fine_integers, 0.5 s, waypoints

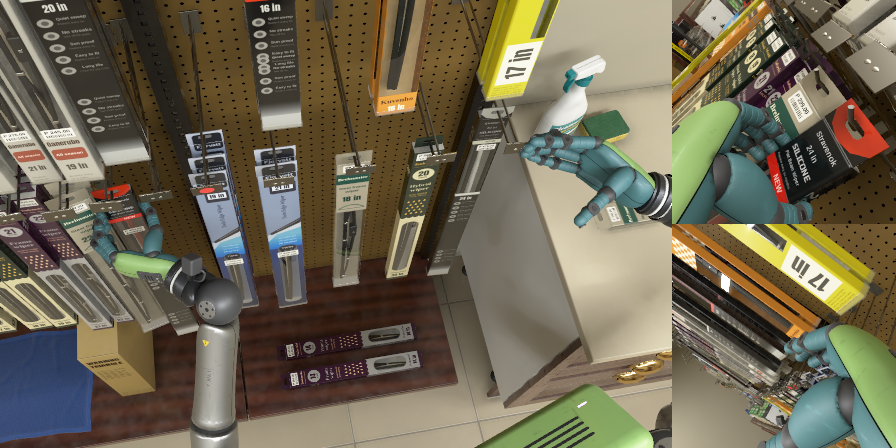R 419 -119 1486, -23 96 17, 97 21 10, 96, tips 15 -12 123, 21 106 124, 4 106 125, -13 107 122, -28 104 102. L 621 484 1243, 99 14 -3, 14 -99 0, 56, tips 15 -11 125, 21 -82 125, 4 -82 125, -12 -83 122, -27 -85 109. Camera 54 269 2260, 42 -11 -90, -21 -98 2
41940,-11921,148550,-8714,-12259,-11833,9600,1492,-1201,12307,2112,10563,12425,393,10632,12533,-1256,10667,12163,-2815,10435,10223,62147,48425,124264,-21828,-1491,-21142,5596,1524,-1123,12464,2094,-8228,12540,382,-8211,12549,-1216,-8295,12160,-2748,-8493,10918

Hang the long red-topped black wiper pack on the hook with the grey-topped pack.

41919,-11912,148556,-8711,-12261,-11834,9600,1492,-1200,12307,2113,10562,12425,393,10631,12533,-1256,10666,12164,-2815,10434,10224,62186,48409,124171,-21905,-1363,-21204,3778,1524,-1524,12464,2094,-7728,12540,382,-7712,12550,-1216,-7795,12160,-2748,-7993,10918
